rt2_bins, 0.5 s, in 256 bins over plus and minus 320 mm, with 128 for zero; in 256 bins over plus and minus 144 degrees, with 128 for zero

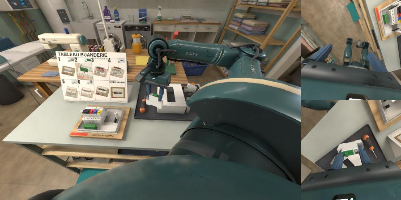R 325 -325 174, 0 1 -100, 95 33 0, 44. L 342 161 326, 0 0 -100, 0 -100 0, 110. Base. Head -45 44. Camera 87 -58 496, 51 -51 -70, -71 -71 0

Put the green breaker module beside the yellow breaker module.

0 162 170 127 128 128 94 176 128 128 128 128 128 128 0 128 128 128 128 128
